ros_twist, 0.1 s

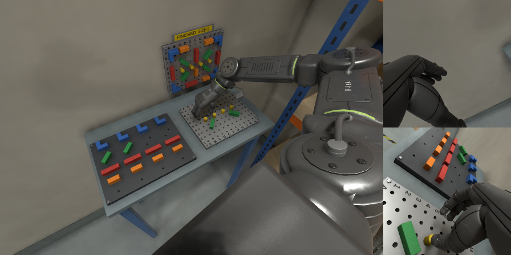R 444 -373 941, 1 2 -100, 30 95 2, 30, tips 13 18 105, 20 60 105, 5 61 106, -8 34 52, -18 33 48. L 460 219 1209, 0 0 -100, -100 0 0, 81, tips 13 10 103, 18 -89 104, 3 -90 105, -11 -90 102, -24 -88 86. Base. Head -38 53. Camera 112 -47 1480, 47 -37 -80, -62 -78 0

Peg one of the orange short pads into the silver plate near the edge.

right_twist: {linear: {x: -0.021, y: 0.074, z: 0.008}, angular: {x: -0.03, y: 0.03, z: -0.70}}
right_gripper: {position: 0.030}
right_thumb: {thumb_x: 0.000, thumb_y: 0.000, thumb_z: 0.000}
right_index: {index_x: 0.000, index_y: 0.000, index_z: 0.000}
right_middle: {middle_x: 0.000, middle_y: 0.000, middle_z: 0.000}
right_ring: {ring_x: 0.000, ring_y: 0.000, ring_z: 0.000}
right_little: {little_x: -0.005, little_y: -0.003, little_z: 0.009}
left_twist: {linear: {x: 0.000, y: 0.000, z: 0.000}, angular: {x: 0.00, y: 0.00, z: 0.00}}
left_gripper: {position: 0.081}
left_thumb: {thumb_x: 0.000, thumb_y: 0.000, thumb_z: 0.000}
left_index: {index_x: 0.000, index_y: 0.000, index_z: 0.000}
left_middle: {middle_x: 0.000, middle_y: 0.000, middle_z: 0.000}
left_ring: {ring_x: 0.000, ring_y: 0.000, ring_z: 0.000}
left_little: {little_x: 0.000, little_y: 0.000, little_z: 0.000}
cmd_vel: {linear: {x: 0.000, y: 0.000}, angular: {z: 0.00}}
head: {pan: 0.00, tilt: 0.00}
